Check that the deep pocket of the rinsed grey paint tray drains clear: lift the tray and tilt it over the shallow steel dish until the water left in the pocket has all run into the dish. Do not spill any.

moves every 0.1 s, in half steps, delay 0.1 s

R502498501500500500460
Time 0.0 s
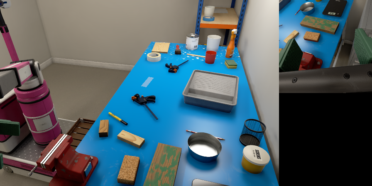C533 R423586333595527513515496401094e369581350

R506496508500500500460
R513498519499498502460
R533500542495496503469
R553504567493494505500
R572506592492492506500
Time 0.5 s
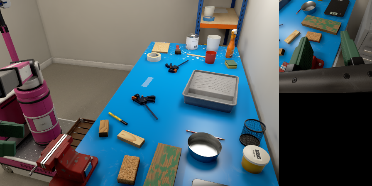C533 R429587341595529515517494402051e375581356

R583510607491490508500
R588512614490488510500
R589512615489486507500
R589514615489486507500
R588514616489486507500
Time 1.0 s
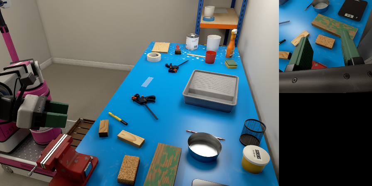C533 R449590366591536521527488404051e391581375

R588516616491486508500
R589516615491486508500
R589516615491486508500
R589516615489486507500
R587518615489484507500
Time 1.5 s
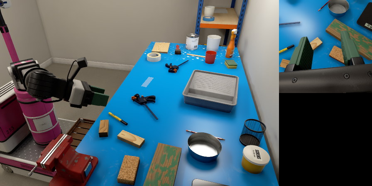C533 R473595398585545528540481410051e418582404

R588520614491484505500
R586522612492484506500
R588524614491484508500
R585524614489484507500
R586526612489484507500
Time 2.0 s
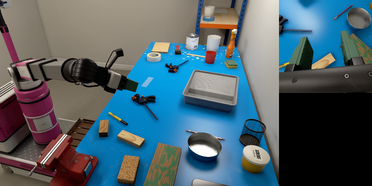C533 R495601427577552536553476419051e441584427

R586526612491484505500
R586528612491484505500
R586530612489482507500
R586532610489482507500
R586532610489484507500
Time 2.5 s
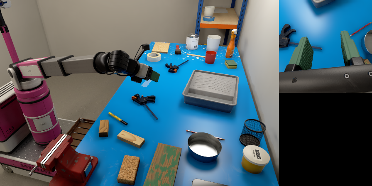C533 R517609455569560541566473430051e464588450

R583534610489484507500
R585536611488484508500
R584540608488484508500
R583542607486484507500
R583546604486482507500
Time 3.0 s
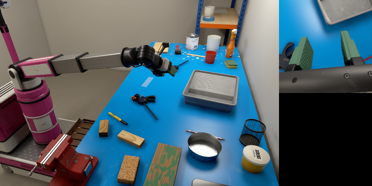C533 R538619483558569543577470443051e488593474

R581550603486482507500
R578554600485484509500
R568554590484486507500
R557550573485488506500
R539538550489490504500
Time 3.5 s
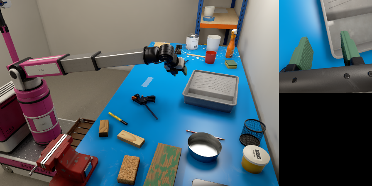C533 R557633507548578541585469458051e510601496

R523524529492494504500
R511512515
hold
hold
hold
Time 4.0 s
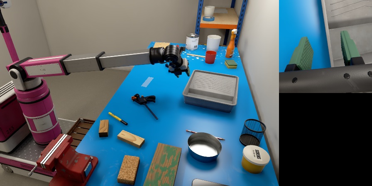C533 R560637511546580539587469462051e514604500

hold
hold
hold
R500496497
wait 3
R506512502
R512528505
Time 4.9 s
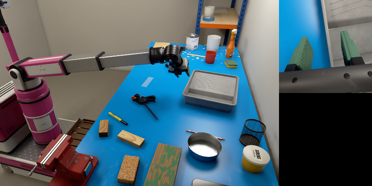C533 R560637511546580539587469461051e515604500

R521548507
R525560508
R529568509
R528566510
R525556510
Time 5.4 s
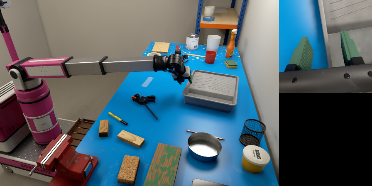C533 R566652513546580539587469462051e520618502

R521546509
R513528506
R507516504
hold
hold
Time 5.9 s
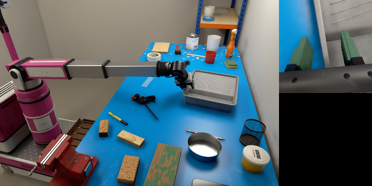C533 R570660515546580539587469462051e523625503

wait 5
R500500500
R503504500
R503508500
R503508500
R501508498
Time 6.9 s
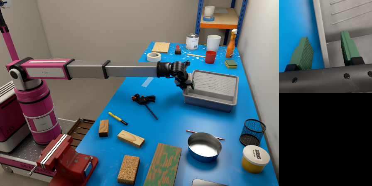C533 R570661515546580539587469461051e524626503

R503506497
R500498500
hold
hold
hold
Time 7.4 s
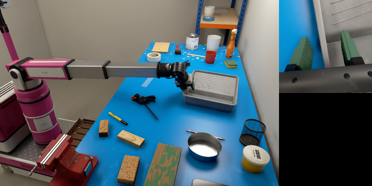C533 R570662515546580539587469462051e524626503

hold
hold
R500498497500500500460
R498498496502498501460
R498498499502498501460
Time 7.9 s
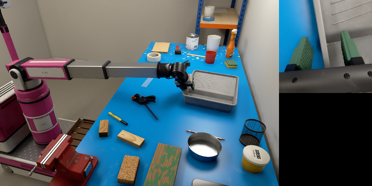C533 R570662514546580539587469461051e524626503

R500498500500500500500
hold
R500498500500500500473
hold
hold
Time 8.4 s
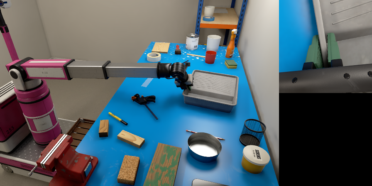C533 R570662514545580540587470462010e524626503

hold
hold
R500492500
R500482500
R501464498
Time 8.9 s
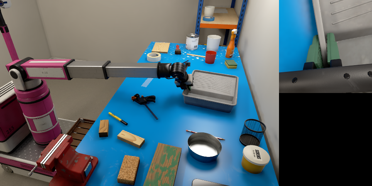C533 R570661515545580540588470462010e524625503

R501450498
R498442499
R500442500499500494500
R500454500
R500474500
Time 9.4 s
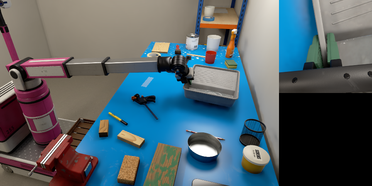C533 R570649514545580540587469462010e524614503

R498488499
hold
hold
hold
hold
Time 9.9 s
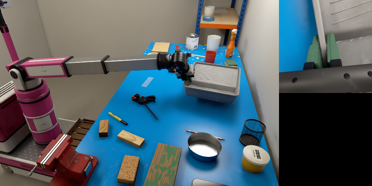C533 R570647514545580540587469462010e524613502

hold
hold
R501496498
hold
hold
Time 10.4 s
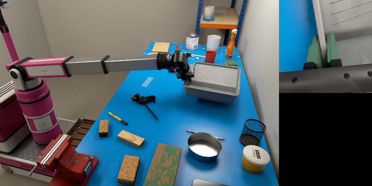C533 R570647514545580540587470462010e524613502

R500496500
hold
hold
hold
hold
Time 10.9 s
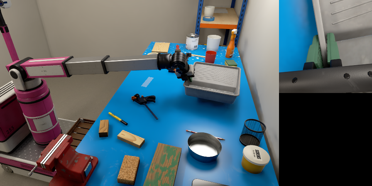C533 R570647514545580540587469462010e524613502

hold
hold
hold
hold
hold
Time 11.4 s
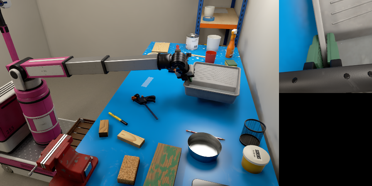C533 R570647514545580540587469462010e524613502

hold
hold
hold
hold
R498496499
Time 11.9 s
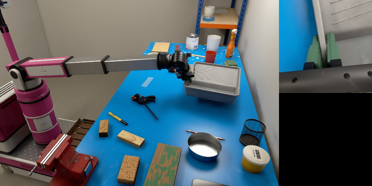C533 R570647514545580540587469462010e524613502

R497494495
R493492489500502497500
R488490483
R482488475500504497500
R477486465498506499500
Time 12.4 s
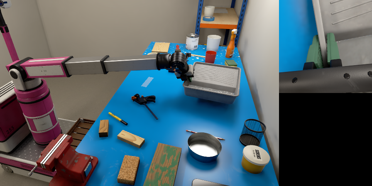C533 R568646512546579540587469461010e522612500

R470486455498508499500
R464486447500510497500
R456488438500514497500
R451490431500516497500
R446494424498518499500
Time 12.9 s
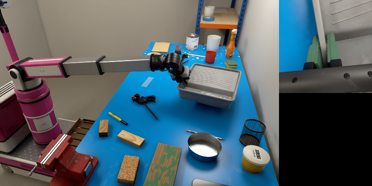C533 R559643499549580535583469453010e511610489

R446496424498520499500
R449498424498520499500
R452498427498518496500
R455498432498516496500
R461496440498514499500
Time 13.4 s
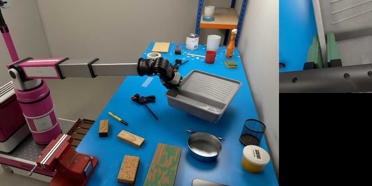C533 R546643480555579526573469440010e496610477

R468496448498510499500
R475496458498506499500
R479498469
R485498477498502499500
R491498485498502499500
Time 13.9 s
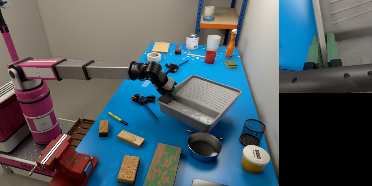C533 R539643469556580523569469435010e490610469

R496496492
hold
hold
hold
hold
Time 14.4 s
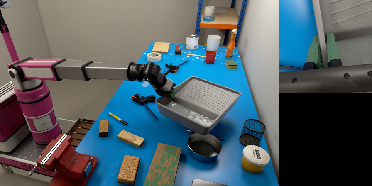C533 R538643467556580522569469434010e489610468

hold
hold
hold
hold
hold
